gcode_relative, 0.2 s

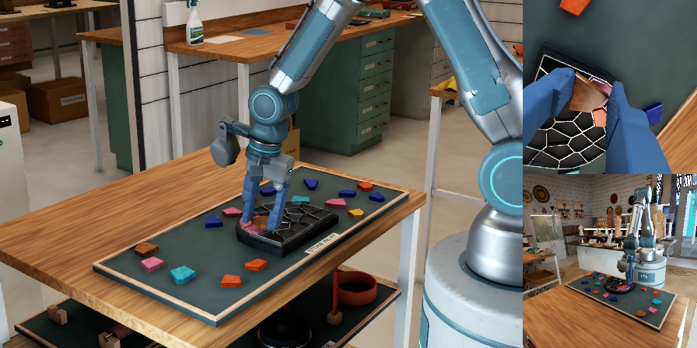R 534 -101 955, 20 -3 -98, 97 -14 21, 40. Base. Camera 134 1071 1516, 29 -89 -35, -95 -30 -1

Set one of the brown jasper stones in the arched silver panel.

G91 G1 X-29.9 Y-10.0 Z-7.0 A0.0 B0.0 C-8.0 S30.1
